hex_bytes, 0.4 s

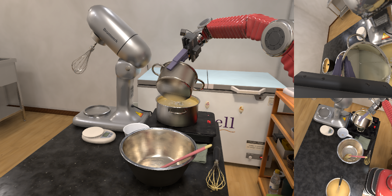R 101 187 916, -66 59 -47, 26 77 59, 10. Camera 1335, 0 33 94, 100 0 0

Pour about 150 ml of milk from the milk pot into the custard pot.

7F17FC8237C38077DCFFF
